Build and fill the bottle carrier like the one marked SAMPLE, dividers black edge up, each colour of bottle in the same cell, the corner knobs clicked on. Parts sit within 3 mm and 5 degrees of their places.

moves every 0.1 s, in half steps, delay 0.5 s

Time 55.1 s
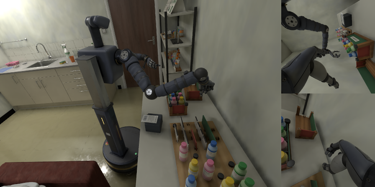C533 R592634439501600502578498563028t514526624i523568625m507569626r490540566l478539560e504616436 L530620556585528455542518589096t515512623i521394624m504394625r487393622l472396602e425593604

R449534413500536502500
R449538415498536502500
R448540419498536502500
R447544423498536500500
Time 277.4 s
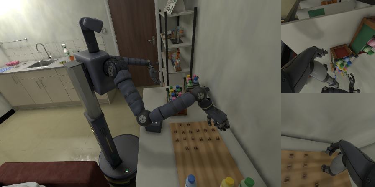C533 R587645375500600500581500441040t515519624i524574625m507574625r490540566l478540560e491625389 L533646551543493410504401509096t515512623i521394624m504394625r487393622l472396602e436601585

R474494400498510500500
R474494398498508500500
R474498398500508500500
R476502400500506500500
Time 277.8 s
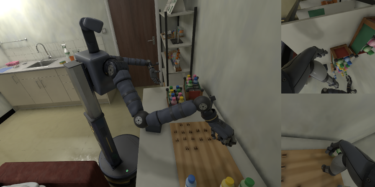C533 R582644355500600501576500435040t515519624i524574625m507574625r490540566l478540560e489623386 L533646551543493410504401509096t515512623i521394624m504394625r487393622l472396602e436602585

R480514419498504500500
R486528446
R491524472498502500500
hold
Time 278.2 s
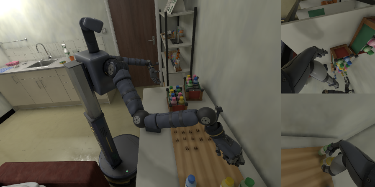C533 R576643329500600501570501429040t515519624i524574625m507574625r490540566l478540560e490617381 L533646551543493410504401509096t515512623i521394624m504394625r487393622l472396602e436602585

R500500500
hold
Rt500502500i500498500
R500504502t500505500i500495500m500496500
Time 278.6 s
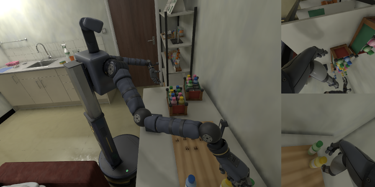C533 R573647316500600501569501428040t515519624i524574625m507574625r490540566l478540560e491613379 L533646551543493410504401509096t515512623i521394624m504394625r487393622l472396602e436602585

R501512504
R501526504t500504500i500495500
R500538502t500503500i500495500m500496500
R500532502t500503500i500495500m500496500
Rt500503500i500495500
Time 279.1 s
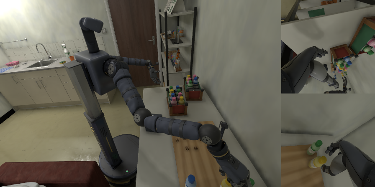C533 R573648316500600500569500427038t515520624i524573625m507574625r490540566l478540560e491613379 L533646551543493410504401509096t515512623i521394624m504394625r487393622l472396602e436602585

Rt500504500i500495500m500496500
Ri500499500m500496501
Rt500499500
Rt500502500i499497499m499500500
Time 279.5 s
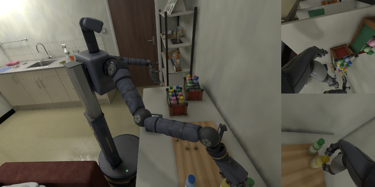C533 R573654317500600500569500427028t515525624i524567625m507569625r490540566l478540560e491615380 L533646551543493410504401509096t515512623i521394624m504394625r487393622l472396602e436602585

Rt501509498i499493498m500497498r500500499l501500499
Rt501515496i499491498m500496497r500500497l501500497
Ri499492498m500495498
Rt501514496m500495498r500500497
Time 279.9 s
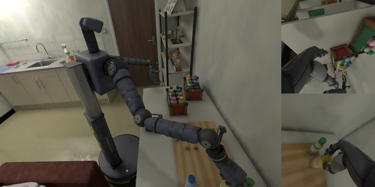C533 R573655317500600500569500427023t515527625i524564626m507565626r490540566l478540560e491615380 L533646551543493410504401509096t515512623i521394624m504394625r487393622l472396602e436602585

Ri498491497r500500497l501500498
Rm500494498l501500498
Rt502514496r500500497l500500498
R502484513t502515496r500500497l500500498
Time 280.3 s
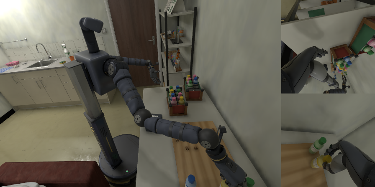C533 R573655317500600500569500427020t515528624i524563626m506565625r490540563l479540557e491615380 L533646551543493410504401509096t515512623i521394624m504394625r487393622l472396602e436602585

R506464532m499494498l500500498
R512454557500498500500t502516496r500501497l500501498e486510501
R515454582500496500500t502517495i498490497m499493497l500501498
R519460597500494500500t503519495m500492497
R519468603500494500500r499501499l500501498
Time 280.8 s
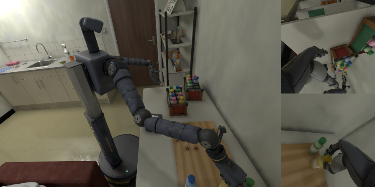C533 R573654317500600500569500427020t514528624i524562625m507564625r490540560l479540555e491615380 L533646551543493410504401509096t515512623i521394624m504394625r487393622l472396602e436602585

R521472604502492500500
R521474604502490500500i499489497r499502499l500501499
R519476603502490500500
R519478603502490500500
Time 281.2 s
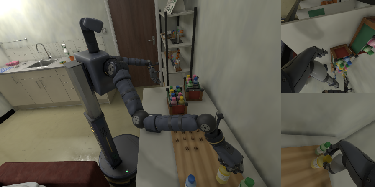C533 R576645331500600500570499429020t514528624i524562626m506564625r490541557l479541552e488618381 L533646551543493410504401509096t515512623i521394624m504394625r487393622l472396602e436602585

R521478604500490500500e517500509
R521480604500488500500
R521482604502486500500
R521482606502486500500
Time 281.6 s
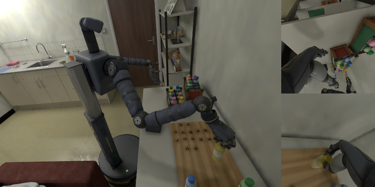C533 R581639357500600500575500434020t515529624i524563626m506564625r490542556l478542551e489623385 L533646551543493410504401509096t515512623i521394624m504394625r487393622l472396602e436602585

R519482605502486500500
R519482603502484500500
R521482604500484500500
R519484603500484500500e538482513
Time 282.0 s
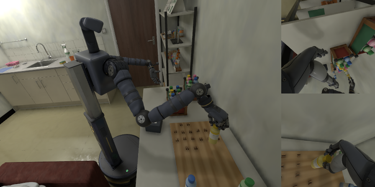C533 R585635380500600499581500441020t515529624i525562626m506564625r490543556l478542551e493623388 L533646551543493410504401509096t515512623i521394624m504394625r487393622l472396602e436602585

R519484603502482500500
R519484603502480500500
R521484604500480498500
R521484604500480498500
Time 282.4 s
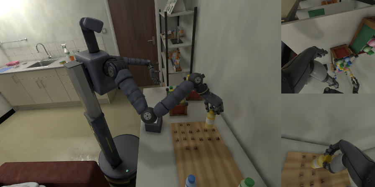C533 R590632403500600499587500450020t515529624i525562626m506564625r490543556l478542551e501622392 L533646551543493410504401509096t515512623i521394624m504394625r487393622l472396602e436602585

R519484603502478500500
R519486603502476500500
R521486604502476500500
R521484606502476500500
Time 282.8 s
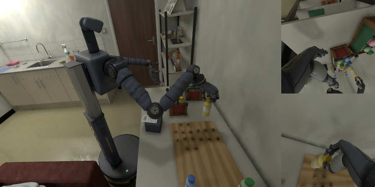C533 R594629423500600499592500461020t515529624i525562626m506564625r490543556l478542551e508618395 L533646551543493410504401509096t515512623i521394624m504394625r487393622l472396602e436601585

R519484605502476498500
R519484603502474498500
R519486603500472500500
R519484603500472500500
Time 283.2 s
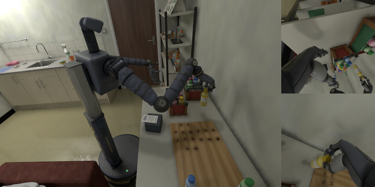C533 R599626449500600499598500480020t515529624i525562626m506564625r490543556l478542551e520614407 L533646551543493410504401509096t515512623i521394624m504394625r487393622l472396602e436601585

R519486605502472498500
R521488606502470498500
R519492603500470498500
R519496603500470498500
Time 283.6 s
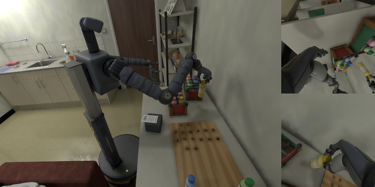C533 R603623472499600499600501499020t515529624i525562626m506564625r490543556l478542551e528613422 L533646551543493410504401509096t515512623i521394624m504394625r487393622l472396602e436601585

R520510601502468500500
R519522597502468500500
R513532572500478498500
R507534538500488498500
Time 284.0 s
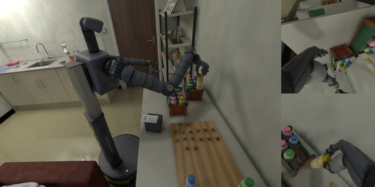C533 R607621492500600500598500519020t515529624i525562626m506564625r490543556l478542551e532610435 L533646551543493410504401509096t515512623i521394624m504394625r487393622l472396602e436601585

R502528513
R499518504502498500500
R499512504
R499506504
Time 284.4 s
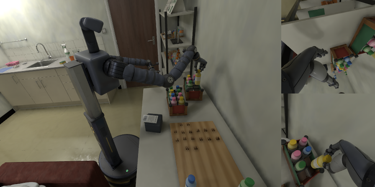C533 R612625515500600499591501542020t515529624i525562626m506564625r490543556l478542551e535604454 L533646551543493410504401509096t515512623i521394624m504394625r487393622l472396602e436601585

R500502502
hold
hold
hold
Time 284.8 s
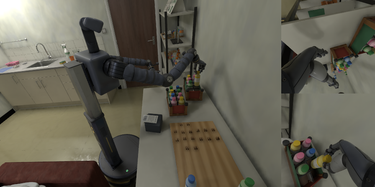C533 R612630518500600500590500545020t515529624i525562626m506564625r490543556l478542551e534605455 L533646551543493410504401509096t515512623i521394624m504394625r487393622l472396602e436601585

hold
R501502504
R503510507
R501522504500498500500
